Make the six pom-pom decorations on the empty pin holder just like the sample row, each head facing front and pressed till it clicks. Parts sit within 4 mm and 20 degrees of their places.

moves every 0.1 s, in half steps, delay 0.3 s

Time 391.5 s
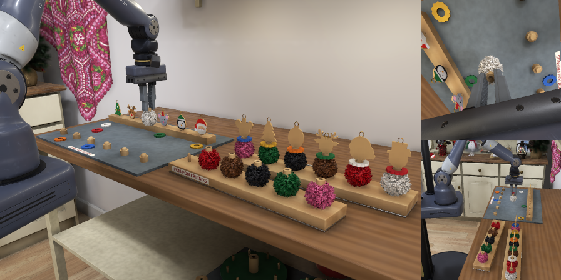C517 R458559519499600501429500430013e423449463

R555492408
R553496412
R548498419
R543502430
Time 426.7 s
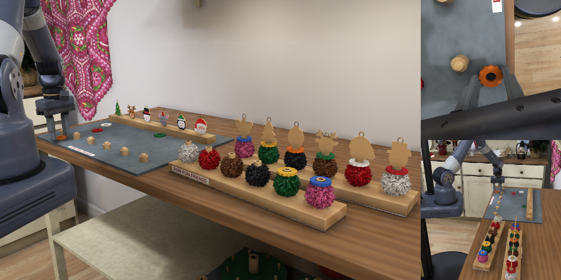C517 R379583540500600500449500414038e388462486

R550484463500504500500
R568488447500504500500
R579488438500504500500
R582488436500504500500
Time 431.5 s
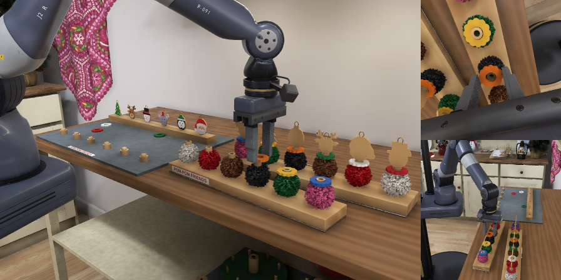C517 R527566429500600500429500429038e459459424

R495502503
R494506506
R495508503
R497510499
R499510498
R500508500
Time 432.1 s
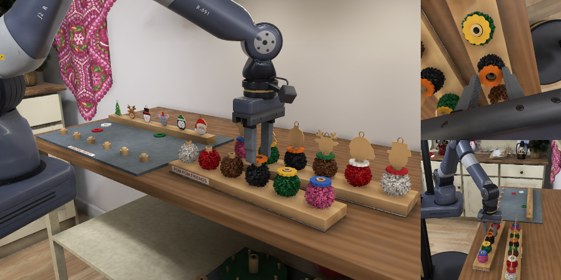C517 R527567430500600500429500429038e459459425

hold
hold
R498498501500500500511
hold
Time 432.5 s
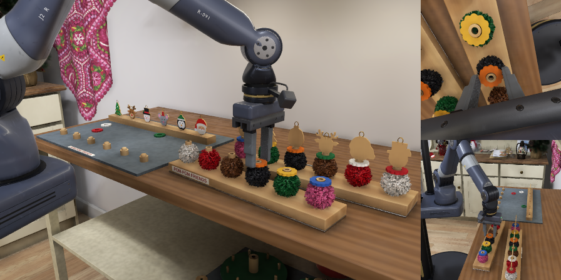C517 R527569430500600500429500429038e460460425

hold
hold
hold
hold
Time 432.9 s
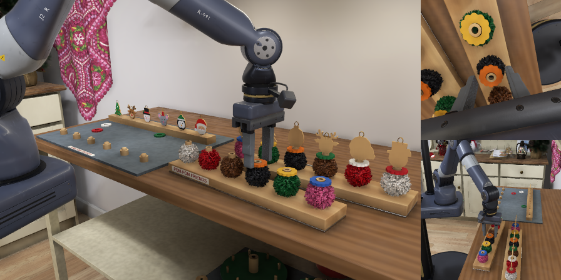C517 R527569430500600500429500429047e460460425

R498482501
R494464506502502499500
R485460524502510499500
R471466544500518500500
R461478565498526501500
R452488581498530501500
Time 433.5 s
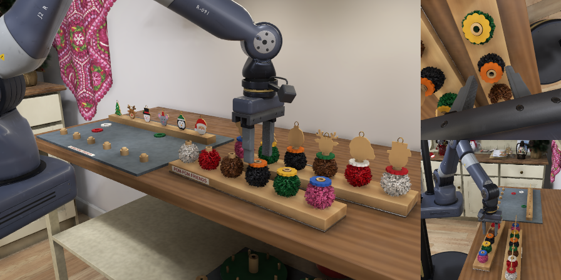C517 R527566430500600500429500430049e459458425

R446494591500534500500
R446496591500534500500
R446496591500534500500
R446496591500534500500
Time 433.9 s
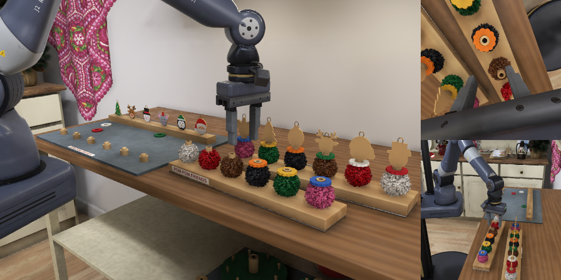C517 R519561443500600500417500444049e452453431

R445496592500536500500
R445498589500536500500
R445498589500534500500
R446496591501534502500
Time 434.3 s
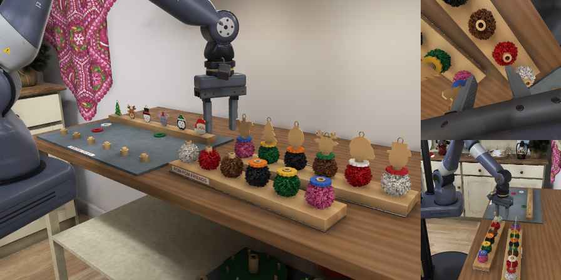C517 R508560461500600500407500463049e445450439

R446496591501534502500
R448496590500534500500
R448496590500536500500
R447498588502536499500
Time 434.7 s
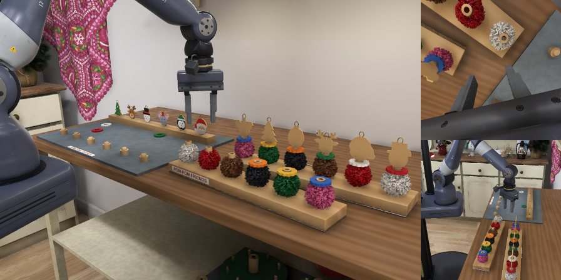C517 R495560483500600500400500492049e439449448

R445498589502534499500
R446496591500534500500
R448496590501534502500
R449498587501534502500
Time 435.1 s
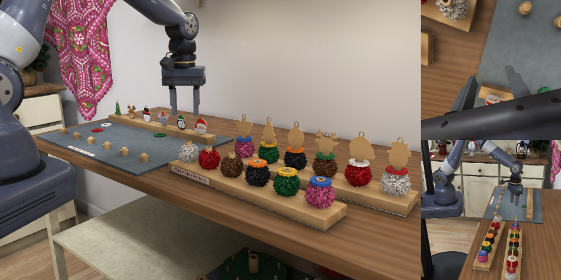C517 R483559503501600500402501518049e435450456

R450498582500532500500
R456500576500530500500
R461502565502526499500
R467506556502522499500
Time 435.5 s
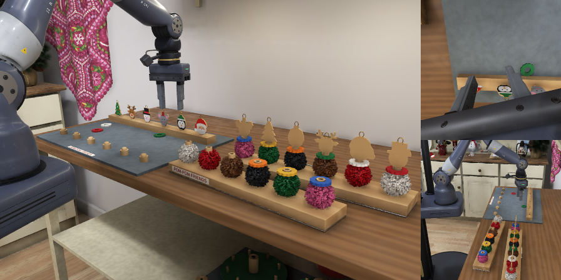C517 R473559520500600500408500540049e431453466

R473510543500516500500
R479514535501514502500
R486512523
R491508515
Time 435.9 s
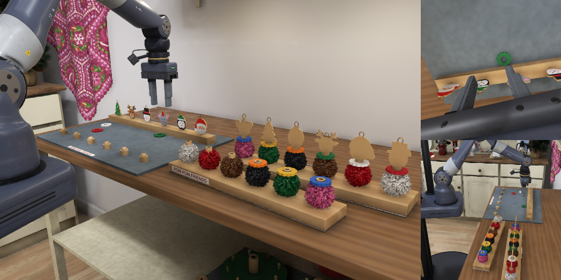C517 R463559538501600500420501560049e428458474

R494504506
hold
hold
hold
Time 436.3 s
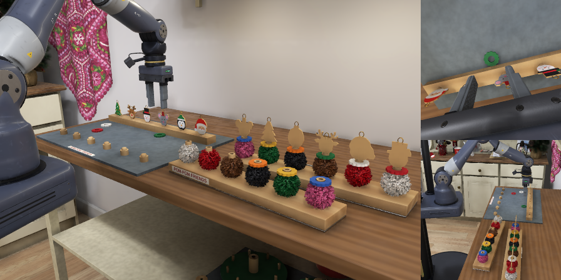C517 R459562544500600500424500565049e427461479

hold
R501498497
R502496496
hold
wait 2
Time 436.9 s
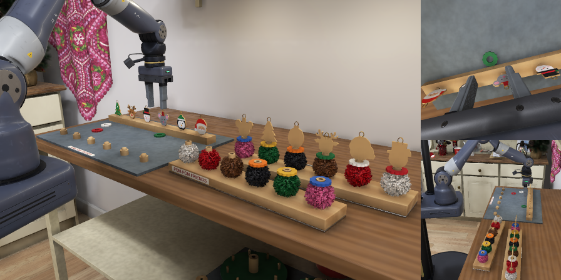C517 R459562544500600500424500564049e427461479

R501520497
R501542497500498500500
R501560497
R501566497500498500500
R501568497500498500500
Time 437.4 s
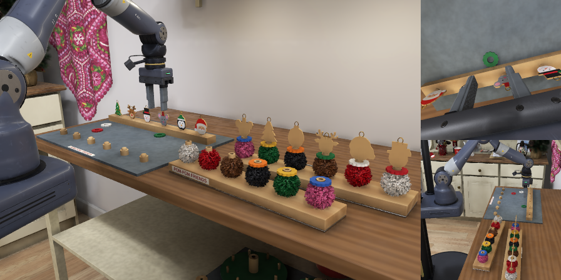C517 R459565544500600500423500564049e427462479

R501562497502498499500
R501546497502498499500
R501532497
R499514498
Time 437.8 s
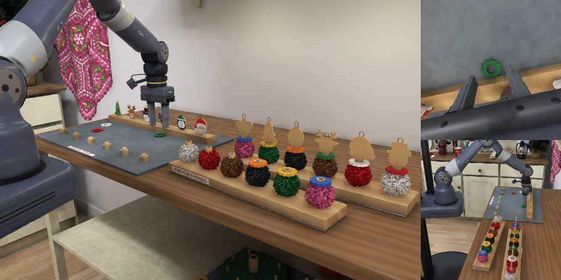C517 R460580544500600500422500563049e430468484

hold
hold
hold
R501498497500500500485
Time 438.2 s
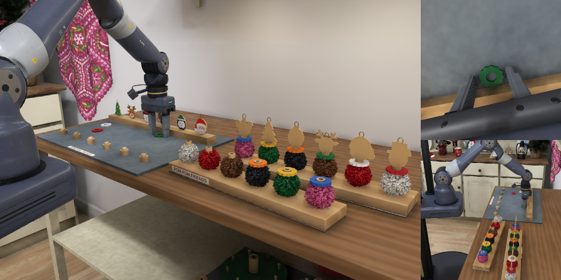C517 R460586544500600500422500562049e431472487

hold
hold
hold
hold
R500498500500500500495
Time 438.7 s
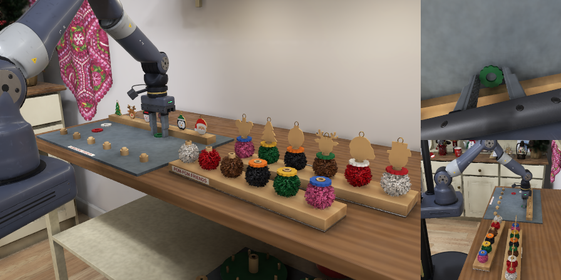C517 R460586544500600500422500562038e431472487

hold
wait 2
R501478497
R501456497
R499432498
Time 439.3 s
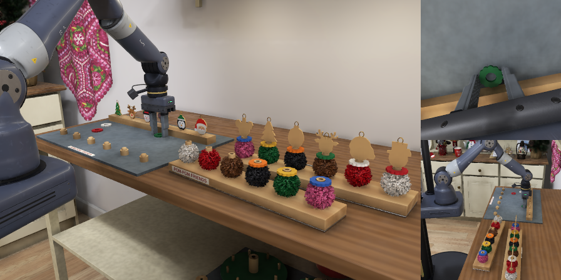C517 R460586544500600500422500562038e431472487

R499420498
R500418500
R502426496
R509442480500494500500
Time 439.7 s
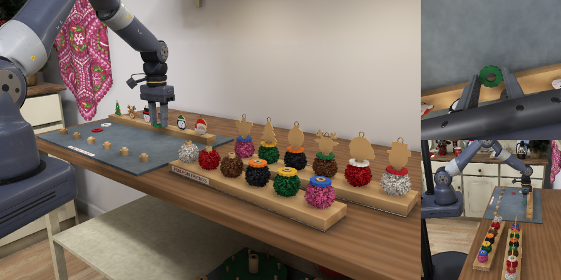C517 R460575544500600500422500562038e430467484

R519456462500484500500
R531476437500476500500
R539490420500468500500
R544498413500464500500
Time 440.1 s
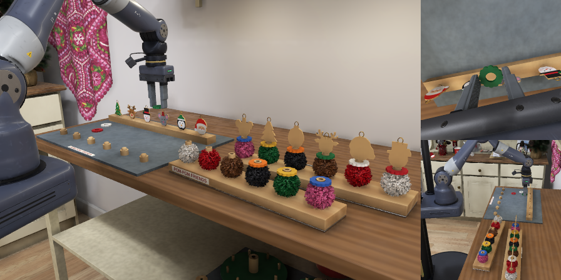C517 R461561541501600500420500560038e427460477

R546500412498464501500
R546502412500464500500
R545504410500464500500
R546504412500464500500
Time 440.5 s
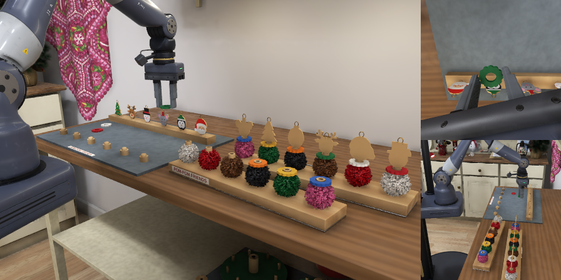C517 R470559525500600500408500539038e429454468

R546504412500464500500
R546502412500464500500
R545502410500464500500
R544502413500464500500
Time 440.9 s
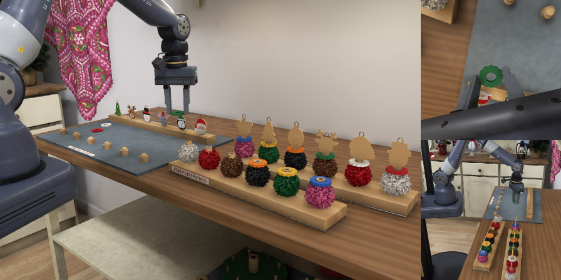C517 R479560508500600500401500516038e433450458

R546504412499462498500
R546504412499462498500
R544504413500464500500
R544504413500464500500
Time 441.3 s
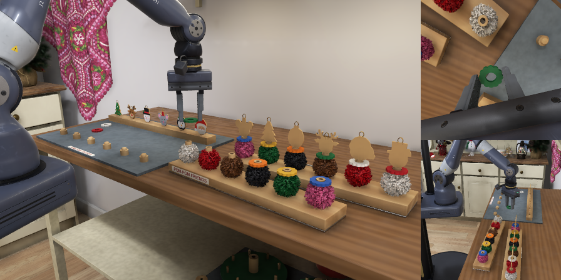C517 R490561486500600501401500485038e437449450

R546504412500464500500
R544504413500464500500
R542504417499466498500
R538504426499468498500
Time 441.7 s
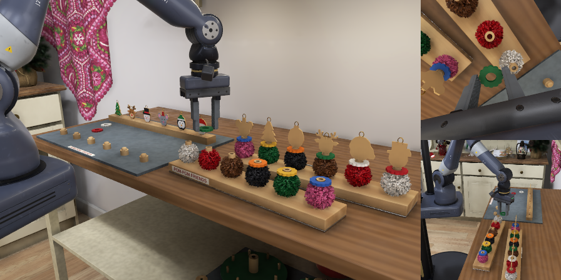C517 R501562467500600501409500459038e442449442

R535506435500472500500
R526512448500478500500
R519516459499482498500
R513514473
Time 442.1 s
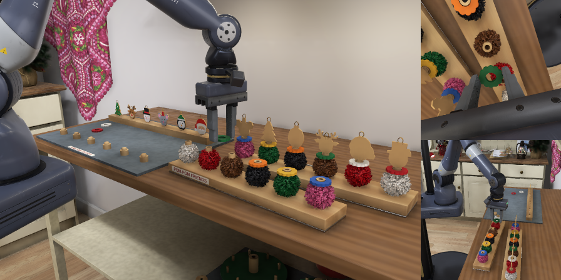C517 R510563450500600500422500437038e447450434

R509512480500498500500
R505506490
hold
hold
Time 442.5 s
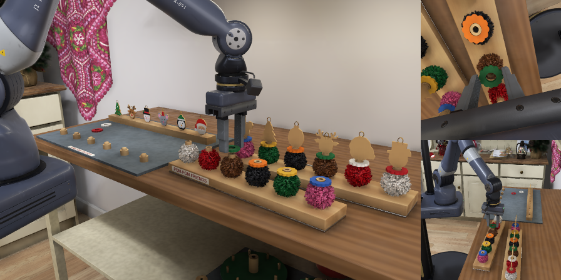C517 R514566442500600500429500430038e451452431

hold
hold
R498498501
R497498502
R497500502
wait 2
